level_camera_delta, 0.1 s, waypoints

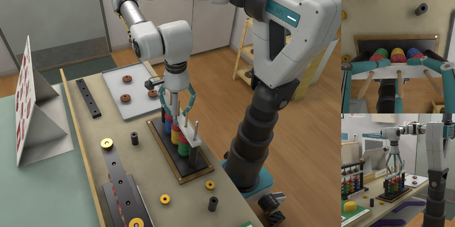R 20 605 581, 3 100 5, 10 -5 99, 40, tips 0 -26 198, 24 14 199, -21 14 200. Base. Camera 765, 0 71 70, 100 0 0

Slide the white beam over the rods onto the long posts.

R501496501500499500501t500501500i500500500m499500501 B501500500
